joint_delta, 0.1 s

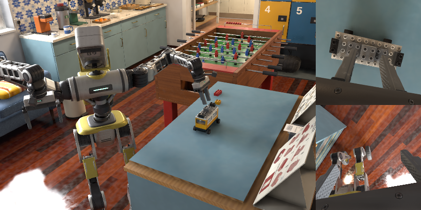R joints -20 133 40 102 -48 92 -144, 376 -273 1142, 0 0 -100, 0 -100 0, 110. L joints 82 129 -73 125 -91 81 35, 218 538 995, 26 20 -95, 61 -80 0, 41. Torso joints 375. Base. Camera 1565 -187 1743, -85 28 -45, 34 94 -5

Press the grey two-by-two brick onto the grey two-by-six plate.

R500500500500500500500500 L456434580416584626485522 B500500500
